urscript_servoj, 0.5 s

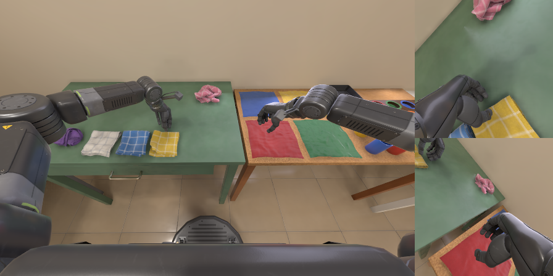R joints 84 65 -91 112 67 -51 31, 478 -242 968, 0 1 -100, 91 42 0, 34, tips 15 22 124, 21 71 126, 4 72 126, -12 72 122, -28 73 109. L joints 86 34 -102 76 81 -67 45, 539 194 889, -42 1 -91, -91 0 42, 24, tips 15 -27 124, 21 -67 125, 4 -66 125, -12 -67 122, -27 -68 110. Torso joints 333. Base. Head 0 52. Camera 75 -1 1417, 60 0 -80, 0 -100 0
servoj([1.4649, 1.1287, -1.5877, 1.9627, 1.1623, -0.8877, 0.5360]) # right
rq_move(164) # right
set_thumb([0.015, 0.022, 0.124]) # right
set_index([0.021, 0.071, 0.126]) # right
set_middle([0.004, 0.072, 0.126]) # right
set_ring([-0.012, 0.072, 0.122]) # right
set_little([-0.028, 0.073, 0.109]) # right
servoj([1.5078, 0.5941, -1.7755, 1.3254, 1.4102, -1.1656, 0.7800]) # left
rq_move(190) # left
set_thumb([0.015, -0.027, 0.124]) # left
set_index([0.021, -0.067, 0.125]) # left
set_middle([0.004, -0.066, 0.125]) # left
set_ring([-0.012, -0.067, 0.122]) # left
set_little([-0.027, -0.068, 0.110]) # left
set_torso([0.333])
set_base([0.000, 0.000, 0.0000])
set_head([-0.0008, 0.9066])

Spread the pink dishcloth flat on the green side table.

set_middle([0.004, 0.072, 0.125]) # right
servoj([1.5106, 0.5699, -1.7629, 1.2726, 1.4253, -1.1749, 0.7464]) # left
rq_move(191) # left
set_base([0.000, 0.000, -0.0002])
